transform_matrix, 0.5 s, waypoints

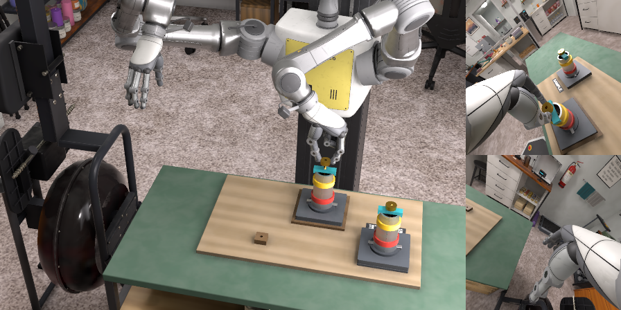R 594 -320 1121, 0 0 -100, 100 0 0, 104, tips 9 -10 133, 25 112 135, 7 113 135, -11 113 131. L 591 171 1040, 1 -1 -100, 18 -98 1, 11, tips 15 -31 134, 17 -66 135, 7 -49 67, -11 -46 60. Base. Camera 1946 521 2029, -75 -33 -58, -40 92 -1
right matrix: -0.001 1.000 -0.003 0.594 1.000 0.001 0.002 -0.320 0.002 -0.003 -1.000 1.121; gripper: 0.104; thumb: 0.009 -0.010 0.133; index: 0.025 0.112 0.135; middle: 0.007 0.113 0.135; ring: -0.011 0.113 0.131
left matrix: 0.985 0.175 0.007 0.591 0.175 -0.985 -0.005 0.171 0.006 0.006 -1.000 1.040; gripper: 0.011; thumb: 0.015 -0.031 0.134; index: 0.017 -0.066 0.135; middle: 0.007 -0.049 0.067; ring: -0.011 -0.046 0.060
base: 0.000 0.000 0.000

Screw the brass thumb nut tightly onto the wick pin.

right matrix: -0.001 1.000 -0.003 0.594 1.000 0.001 0.001 -0.320 0.001 -0.003 -1.000 1.121
left matrix: 0.984 0.175 0.015 0.591 0.175 -0.985 -0.002 0.171 0.014 0.004 -1.000 1.035; gripper: 0.000; thumb: 0.013 -0.044 0.131; index: 0.019 -0.053 0.132; middle: 0.007 -0.049 0.068; ring: -0.011 -0.046 0.061
